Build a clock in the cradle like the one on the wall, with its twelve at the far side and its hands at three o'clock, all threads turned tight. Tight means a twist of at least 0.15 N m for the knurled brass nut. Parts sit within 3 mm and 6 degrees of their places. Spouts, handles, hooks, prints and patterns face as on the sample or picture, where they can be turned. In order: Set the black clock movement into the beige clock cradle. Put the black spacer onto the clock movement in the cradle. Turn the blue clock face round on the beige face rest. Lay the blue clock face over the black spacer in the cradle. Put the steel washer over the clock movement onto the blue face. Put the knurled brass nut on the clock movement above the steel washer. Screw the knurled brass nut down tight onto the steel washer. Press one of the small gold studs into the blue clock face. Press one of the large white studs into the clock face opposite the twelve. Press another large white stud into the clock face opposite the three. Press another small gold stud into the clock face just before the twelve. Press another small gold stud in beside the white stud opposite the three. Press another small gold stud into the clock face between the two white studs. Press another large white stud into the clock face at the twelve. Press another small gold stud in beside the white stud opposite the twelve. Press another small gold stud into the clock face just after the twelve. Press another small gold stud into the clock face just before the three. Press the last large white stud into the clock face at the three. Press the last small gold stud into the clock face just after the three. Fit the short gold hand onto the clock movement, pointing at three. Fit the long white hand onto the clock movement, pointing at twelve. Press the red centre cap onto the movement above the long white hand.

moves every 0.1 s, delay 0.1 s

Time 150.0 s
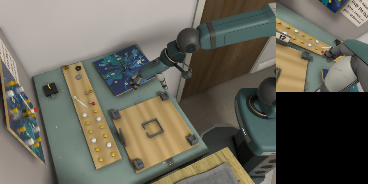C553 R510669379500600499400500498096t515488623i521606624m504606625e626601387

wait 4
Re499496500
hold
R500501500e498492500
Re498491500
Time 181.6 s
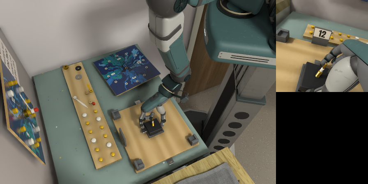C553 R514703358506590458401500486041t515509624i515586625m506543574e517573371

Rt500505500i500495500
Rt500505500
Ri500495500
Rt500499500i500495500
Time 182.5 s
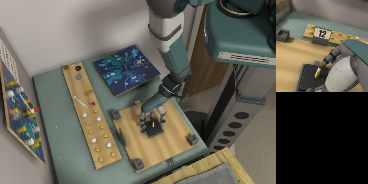C553 R514703358506590458401500486036t515511624i515580625m506543572e517573371

R499500501503498500500m500500497
R499500501505496501500m500500497
R499501501504497501500t500512499m500500497
R499503501t499509499i500492499
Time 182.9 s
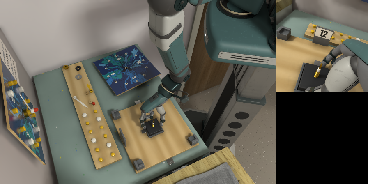C553 R514703359507592462402500482035t517511624i516579626m506544569e517572371

Rt499503500i500498500m500500501
Rt499499500i500501500m500500502
Rt499497500i500504500
R500502501500500500500t499496500i500505500
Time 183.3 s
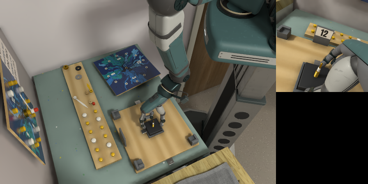C553 R513703359507592463402500482038t517509624i516580626m506544569e517572371

Rt499493500i500510500m500500503
Rt499495500i500507500m500500504
Rt499499500
R500499500t499501500m500500502
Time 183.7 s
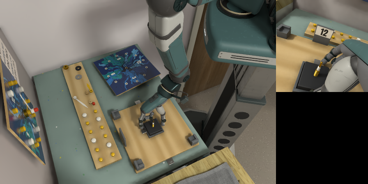C553 R513704359507592463402500482048t516503624i516589626m506543572e517572371

R500498500
R500497500m500500501
R500490500
R500481500
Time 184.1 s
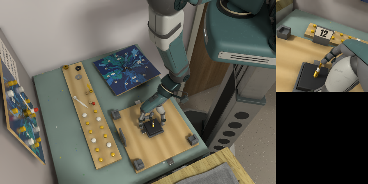C553 R513703359507592462402500482047t516504624i516589626m506543574e517572371

R501473500
R501469500
R500473500
R500481500
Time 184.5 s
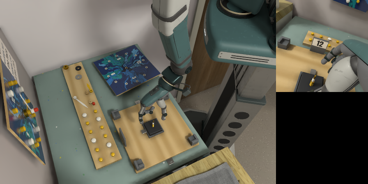C553 R513691359507592462402500482047t515504624i516589626m506543574e519560373

R500490500
hold
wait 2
Ri500501500
Rt500496500i500505500
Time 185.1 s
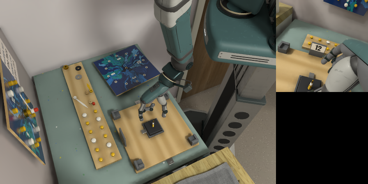C553 R513687359507592463402500482047t515504624i516589626m506543574e521554374

Rt500490500i500511500
Rt500486499i500513498
Rt500488499i500510498
hold
